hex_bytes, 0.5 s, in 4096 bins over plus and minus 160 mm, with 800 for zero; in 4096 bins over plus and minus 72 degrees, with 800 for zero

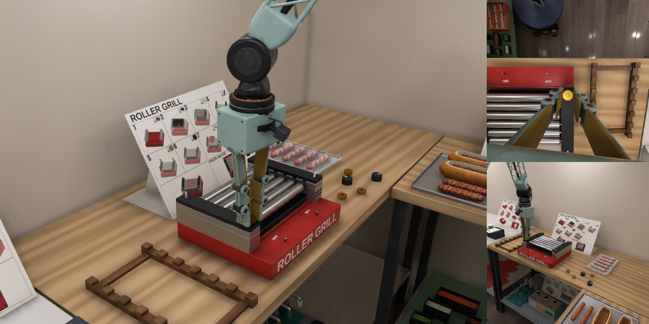R 22 544 916, 0 100 0, -70 0 -71, 25. Base. Camera 688, 1 42 91, 100 -1 0

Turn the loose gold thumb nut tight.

8018058007FF802B31FFE800800800
